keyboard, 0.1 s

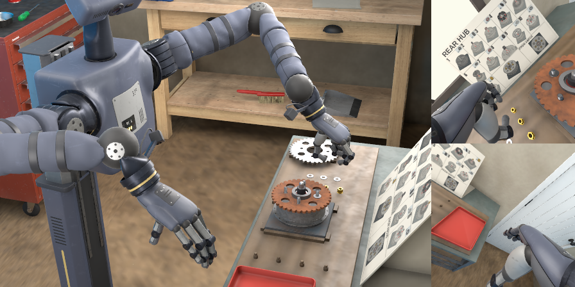R -88 720 934, 0 100 0, 91 0 -42, 96, tips 15 -12 123, 21 106 124, 4 106 125, -13 107 122, -28 104 102. L 278 861 1452, 1 100 1, -88 0 48, 18, tips 17 -24 107, 17 -69 108, 6 -43 74, -10 -40 66, -22 -40 59. Base. Camera 1826, -2 48 88, 100 4 0

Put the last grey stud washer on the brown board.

L> a7 r9 s18 e8
